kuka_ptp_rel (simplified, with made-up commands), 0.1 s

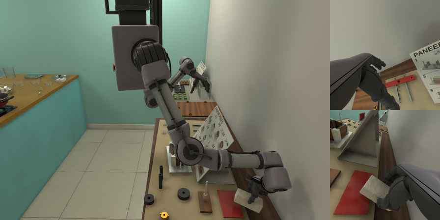R joints 13 29 70 63 -82 -63, 431 -399 88, -22 7 -97, 58 81 -8, 42, tips 15 19 124, 23 76 125, 5 75 125, -12 41 57, -27 38 53. L joints 8 3 131 3 -101 2, 449 280 335, 0 0 -100, -100 0 0, 96, tips 15 12 123, 26 -105 124, 5 -106 125, -16 -106 122, -40 -102 103. Torso joints 683. Base. Camera -69 -939 788, 20 89 -41, 98 -22 0

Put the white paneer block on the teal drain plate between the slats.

R: PTP_REL {A1 -1.18, A2 0.31, A3 2.09, A4 0.26, A5 0.33, A6 1.77}
R: GRIP(27.3)
R: SET_little({little_x -0.1, little_y 0.9, little_z -1.5})
